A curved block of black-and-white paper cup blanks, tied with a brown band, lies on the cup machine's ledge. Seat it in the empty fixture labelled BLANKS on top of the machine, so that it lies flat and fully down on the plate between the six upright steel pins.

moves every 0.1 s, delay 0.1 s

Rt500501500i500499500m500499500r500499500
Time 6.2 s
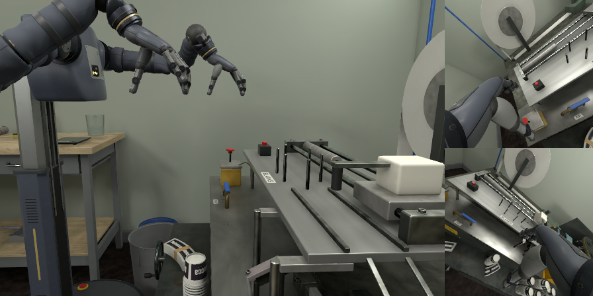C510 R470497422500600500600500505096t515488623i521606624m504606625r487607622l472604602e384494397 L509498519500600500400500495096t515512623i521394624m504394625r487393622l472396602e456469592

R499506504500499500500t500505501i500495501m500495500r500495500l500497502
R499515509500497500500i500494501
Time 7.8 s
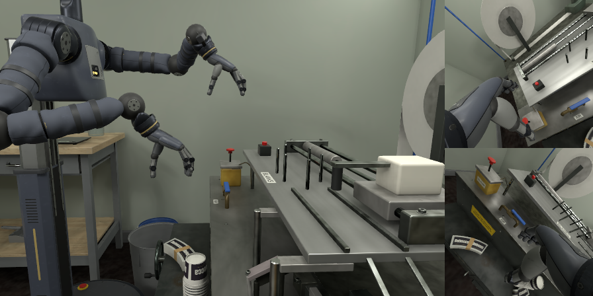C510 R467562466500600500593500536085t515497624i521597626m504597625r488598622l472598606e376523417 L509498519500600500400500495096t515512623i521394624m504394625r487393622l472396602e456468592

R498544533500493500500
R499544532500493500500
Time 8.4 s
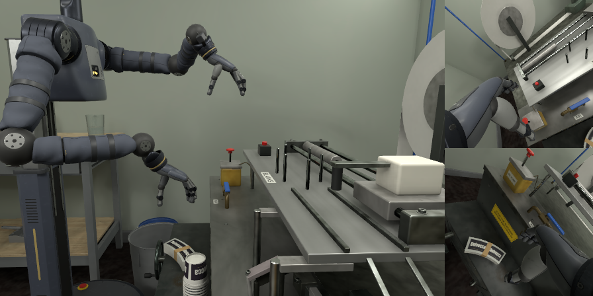C510 R467592487500600500587500550085t515497624i521597626m504597625r488598622l472598606e379534433 L509498519500600500400500495096t515512623i521394624m504394625r487393622l472396602e456468592

R500547527500495500500
R500548525500495500500
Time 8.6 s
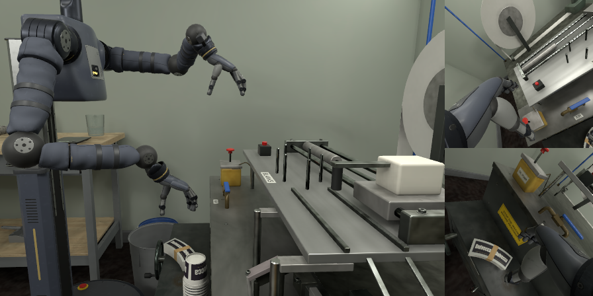C510 R467602493500600500585500553085t515497624i521597626m504597625r488598622l472598606e381537438 L509498519500600500400500495096t515512623i521394624m504394625r487393622l472396602e456468592

R501548522500496499500
R501548518500497499500
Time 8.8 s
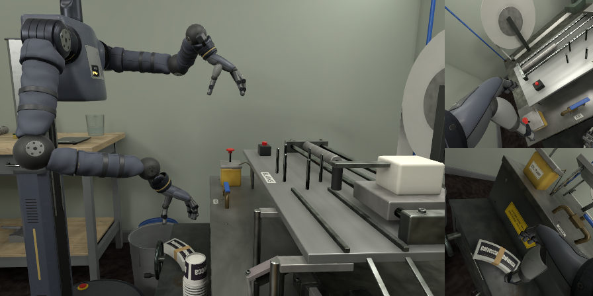C510 R467612498500600500583500556085t515497624i521597626m504597625r488598622l472598606e384539443 L509498519500600500400500495096t515512623i521394624m504394625r487393622l472396602e456468592

R500543513500498500500
R501534507500499500500
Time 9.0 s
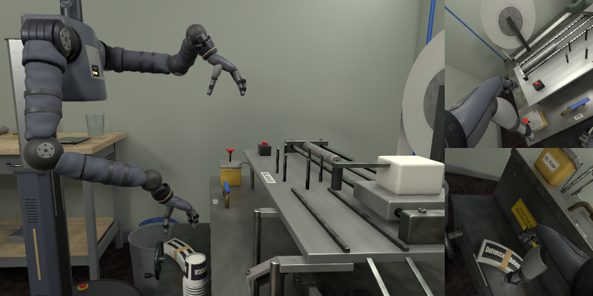C510 R467620500500600500582500557085t515497624i521597626m504597625r488598622l472598606e385540446 L509498519500600500400500495096t515512623i521394624m504394625r487393622l472396602e456468592

R501523503
R500513501
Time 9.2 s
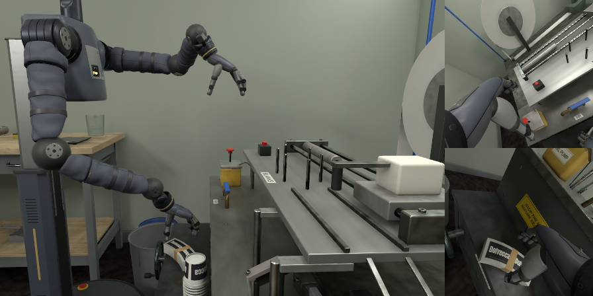C510 R467628502500600500582500558085t515497624i521597626m504597625r488598622l472598606e389541450 L509498519500600500400500495096t515512623i521394624m504394625r487393622l472396602e456468592

R500505500
hold
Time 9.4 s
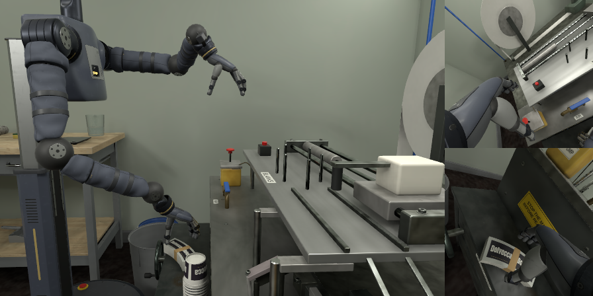C510 R468629502500600500582500558085t515497624i521597626m504597625r488598622l472598606e390541451 L509498519500600500400500495096t515512623i521394624m504394625r487393622l472396602e456468592

hold
R500501500t500502500m500499500l500502499
R500510499t500506500i500496500m500495500r500495500l501496502
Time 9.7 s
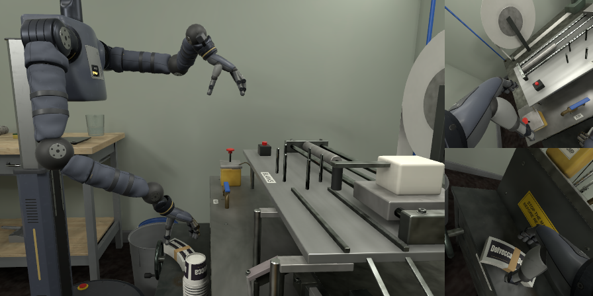C510 R468629502500600500582500558085t515497624i521597626m504597625r488598622l472598606e390541451 L509498519500600500400500495096t515512623i521394624m504394625r487393622l472396602e456468592

R500519500l501494503
R500523500m500495500r500495500l500497501
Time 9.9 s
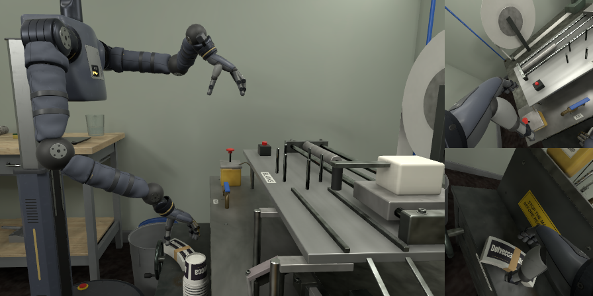C510 R467632501500600500582500558078t515501624i521594626m504594625r488595622l472597606e392541452 L509498519500600500400500495096t515512623i521394624m504394625r487393622l472396602e456469592

R501522500t500502500i500501500m500499500l500498501
R500517500t500506501i500498500m500499500
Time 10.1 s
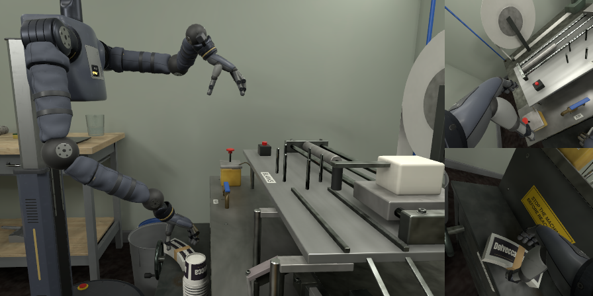C510 R467637501500600500582500558074t515503624i521593626m504592625r488592622l472594607e395541454 L509498519500600500400500495096t515512623i521394624m504394625r487393622l472396602e456468592

R500510499t500500501
Rt500499500
